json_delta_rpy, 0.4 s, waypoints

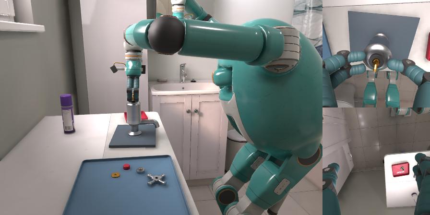R 275 -343 329, 0 0 -100, 0 100 0, 126, tips 0 -75 146, 12 74 147, -12 74 147. L 492 26 140, 4 9 -100, -3 -100 -9, 32, tips 0 25 129, 12 -24 131, -12 -24 130. Base. Camera 469 931 374, -8 -96 -28, -100 9 0

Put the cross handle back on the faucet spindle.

{"right": {"position": {"x": -0.1, "y": 0.0, "z": 0.0}}, "left": {"position": {"x": -1.3, "y": 4.0, "z": 37.6}, "grip": 0.32, "thumb": {"thumb_x": 0.0, "thumb_y": 4.5, "thumb_z": 0.0}, "index": {"index_x": 0.0, "index_y": -5.0, "index_z": 0.0}, "middle": {"middle_x": 0.0, "middle_y": -5.5, "middle_z": 0.0}}}
